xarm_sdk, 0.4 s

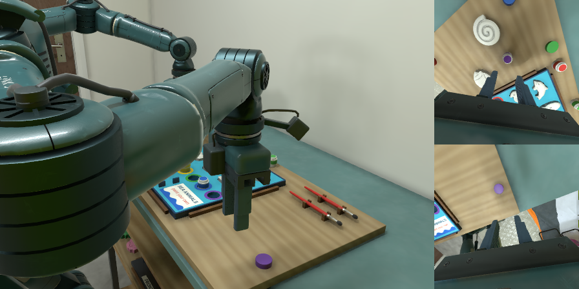R 295 -392 135, 0 0 -100, -26 -96 0, 33. L 527 129 96, 0 0 -100, 64 -77 0, 38. Base. Camera 3 -742 431, 55 75 -38, 81 -59 1
right.set_servo_cartesian([295.4, -392.4, 135.3, 179.9, 0.0, -15.3])
right.set_gripper_position(253)
left.set_servo_cartesian([527.5, 128.8, 96.1, -180.0, 0.3, 39.6])
left.set_gripper_position(297)
base.move(0.0, 0.0, 0.0)

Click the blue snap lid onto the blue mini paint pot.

right.set_servo_cartesian([295.5, -392.3, 135.3, 180.0, 0.1, -15.3])
left.set_servo_cartesian([594.8, 209.6, 94.7, -179.9, 0.1, 39.7])
base.move(-0.2, 0.0, 0.0)
